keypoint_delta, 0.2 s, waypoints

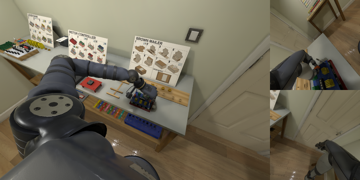R 545 291 -116, 0 100 0, 62 0 78, 96, tips 15 -12 123, 21 106 124, 4 106 125, -13 107 122, -28 104 102. L 100 561 375, 12 99 12, -93 7 36, 0, tips 16 -38 124, 17 -56 125, 7 -45 63, -10 -43 56, -22 -41 51. Base. Head 38 50. Camera 622, 0 77 64, 100 0 0

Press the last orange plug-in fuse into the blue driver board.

R500500500 L500499500t502491497i501510496m500501501r500500500l501500500 B500500500 E499500
